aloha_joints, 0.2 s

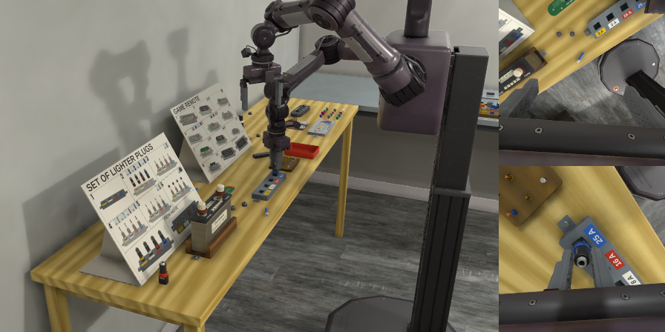R joints 86 21 -110 83 -68 -2 102, 496 -92 860, 0 0 -100, -77 64 0, 23. L joints 141 26 -129 100 -70 42 113, 488 148 1165, 0 0 -100, -69 -73 0, 110. Torso joints 782. Base. Camera 51 1724 1661, 27 -88 -40, -96 -29 1
[2.464, 0.448, -2.251, 1.747, -1.216, 0.729, 1.970, 1.00, 1.494, 0.373, -1.926, 1.449, -1.184, -0.030, 1.779, 0.21, 0.782, 0.000, 0.000, 0.000]

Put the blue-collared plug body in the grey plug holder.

[2.464, 0.448, -2.251, 1.748, -1.216, 0.729, 1.970, 1.00, 1.493, 0.374, -1.926, 1.450, -1.183, -0.033, 1.780, 0.29, 0.782, 0.000, 0.000, 0.000]
